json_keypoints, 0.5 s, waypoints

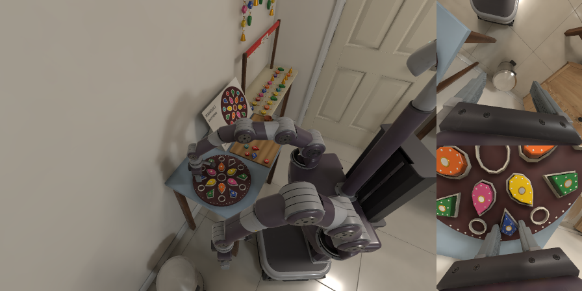R 595 -222 37, 1 0 -100, 3 100 0, 40. L 466 195 134, 0 0 -100, 0 100 0, 94. Base. Camera 455 405 1030, 2 -65 -76, -100 2 -5
{"right": {"points": [593.8, -222.4, 157.0, 593.6, -252.1, 37.0, 595.5, -192.4, 37.1]}, "left": {"points": [466.7, 195.0, 253.7, 466.4, 252.1, 133.8, 466.4, 138.1, 133.7]}, "base": [0.0, 0.0, 0.000]}

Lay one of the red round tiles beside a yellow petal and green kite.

{"right": {"points": [570.7, -234.3, 190.9, 570.7, -263.9, 70.9, 572.6, -204.3, 71.0]}, "left": {"points": [466.1, 194.5, 254.2, 465.9, 251.7, 134.3, 465.9, 137.7, 134.1]}, "base": [0.4, 0.2, 0.001]}
